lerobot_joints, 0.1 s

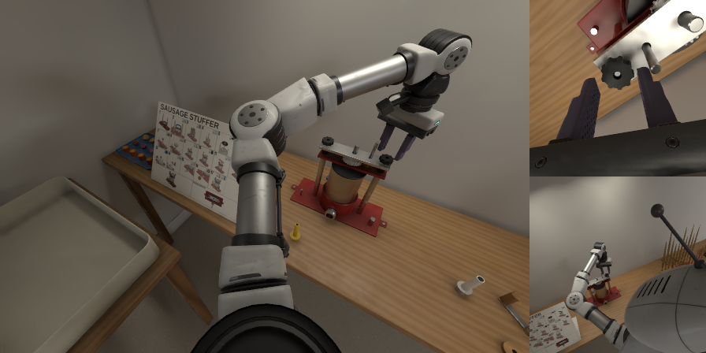R joints -8 103 75 83 78 106 157, 693 -315 275, -1 0 -100, 83 56 -1, 38. Torso joints 601. Base. Camera 252 1 615, 71 1 -70, 1 -100 0
{"j1.pos": -8.3, "j2.pos": 103.5, "j3.pos": 75.5, "j4.pos": 83.0, "j5.pos": 77.5, "j6.pos": 105.6, "j7.pos": 157.4, "grip.pos": 34, "t1.pos": 601.0, "forward.pos": 0.0, "left.pos": 0.0, "turn_left.pos": 0.0}

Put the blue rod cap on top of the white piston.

{"j1.pos": -7.0, "j2.pos": 106.5, "j3.pos": 73.7, "j4.pos": 79.4, "j5.pos": 75.6, "j6.pos": 108.4, "j7.pos": 158.5, "grip.pos": 34, "t1.pos": 601.0, "forward.pos": -0.1, "left.pos": -0.2, "turn_left.pos": 0.0}
